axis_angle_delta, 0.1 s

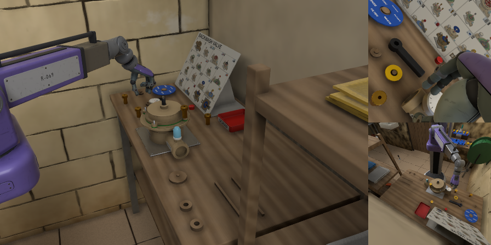R 644 327 139, -9 -2 -100, 100 3 -9, 37, tips 15 21 122, 24 73 123, 6 74 123, -8 31 79, -18 32 70. Base. Camera 89 -831 694, 48 73 -49, 83 -56 -4

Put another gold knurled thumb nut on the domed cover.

position: -0.5 3.4 -2.5; rotation: 0.04 0.00 1.00 20.1; gripper: 3.7; thumb: 0.0 -0.1 0.0; index: 0.0 0.0 0.0; middle: 0.0 0.0 0.0; ring: 0.0 0.0 -0.1; little: 0.0 0.0 0.1
base: 0.0 0.0 0.0
